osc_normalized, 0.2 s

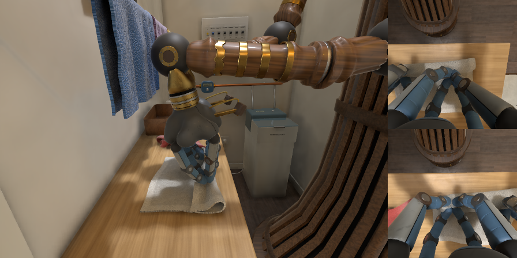R 520 97 912, -24 1 -97, 69 71 -17, 13, tips 0 -18 176, 15 -1 175, -1 15 176, -15 1 176. L 519 228 923, -22 -1 -97, -69 71 16, 2, tips 0 6 182, 13 1 181, -2 -15 181, -11 -3 181. Base. Camera 534 632 1202, 3 -93 -36, -100 -2 -3

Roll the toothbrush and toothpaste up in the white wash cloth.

[0.003, 0.001, 0.001, 0.000, 0.000, 0.000, 1.00, 0.000, 0.000, 0.000, -0.010, -0.002, -0.002, 0.000, 0.000, 0.000, 0.000, 0.000, 0.000, 0.000, 0.000, 0.000, 0.000, 0.000, 0.000, 1.00, 0.000, 0.000, 0.000, 0.000, 0.000, 0.000, 0.000, 0.000, 0.000, 0.000, 0.000, 0.000, 0.000, 0.000, 0.000]
